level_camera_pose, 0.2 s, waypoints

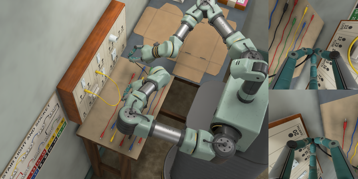R -16 1496 1039, -78 58 21, 16 52 -84, 9, tips 0 -14 147, 12 5 145, -9 4 144. L -43 1478 787, -65 76 -4, -59 -53 -61, 9, tips 0 14 147, 11 -5 145, -11 -5 145. Base. Camera 1660, 0 87 49, 100 0 0
R496874510422558521516552416009t500500500i500500500m500500500 L489869447435576496441447439009t500500500i500500500m500500500 B500500500

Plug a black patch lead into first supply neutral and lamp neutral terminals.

R497865509418555512520549415000i494500498m507499497 L493858454434574515434453442000i493501497m508501497
